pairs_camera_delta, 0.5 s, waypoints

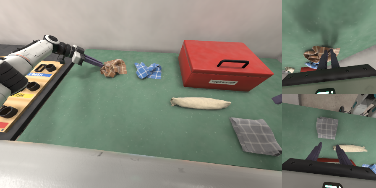R 500 24 333, -9 57 82, -99 -15 0, 60. L -279 -204 683, 64 17 75, -43 -73 53, 13. Base. Head 6 54. Camera 1268, 0 -58 -81

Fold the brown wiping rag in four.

R: position x=+0 y=+0 z=+0 | L: position x=+6 y=+2 z=+7 rotation rx=+0.0 ry=-0.1 rz=+0.0 | base forward=+0 left=+0 turn_left=+0.0
